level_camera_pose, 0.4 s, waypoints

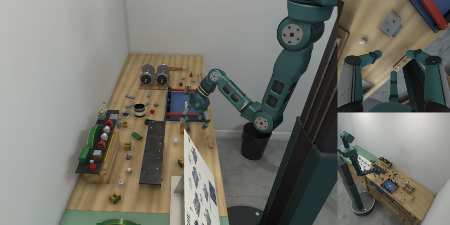R 140 756 988, 1 100 0, 99 -2 12, 65, tips 0 -40 153, 36 21 153, -36 21 153. Base. Camera 854, 1 58 82, 100 -1 0
R535689497501600500599498512065t500500500i500500500m500500500 B500500500

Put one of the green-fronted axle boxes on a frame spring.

R520693457500600500591500542065
